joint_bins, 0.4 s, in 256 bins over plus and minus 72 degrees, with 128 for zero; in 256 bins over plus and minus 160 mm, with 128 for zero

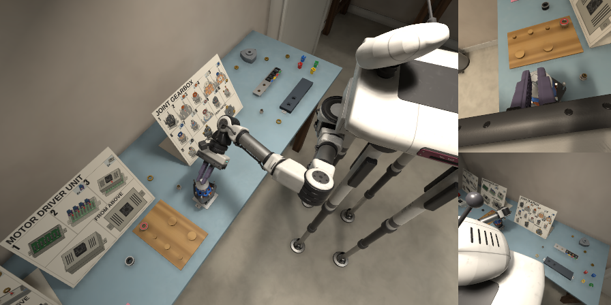R joints -92 108 85 121 121 98 -102, 639 367 1017, 19 76 -63, 96 -26 -2, 11. Torso joints 581. Base. Camera 371 776 1968, 19 -49 -85, -94 -35 -1

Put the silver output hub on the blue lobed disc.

128 126 131 129 130 127 126 3 128 128 128 128
